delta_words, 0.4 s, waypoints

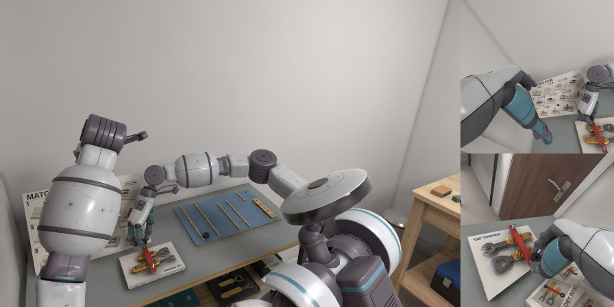R -312 799 967, -1 100 -3, -43 -3 -90, 20, tips 21 36 153, 33 77 155, 9 76 154. L -366 434 793, -11 97 23, 71 24 -67, 119, tips 22 14 152, 30 -130 154, 6 -130 154. Base. Camera 884, 1 40 92, 100 -3 0

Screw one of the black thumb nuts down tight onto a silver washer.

R down 8 tipaway 0 close 15t501516496i499492498m500494497 L right 0 B500500500
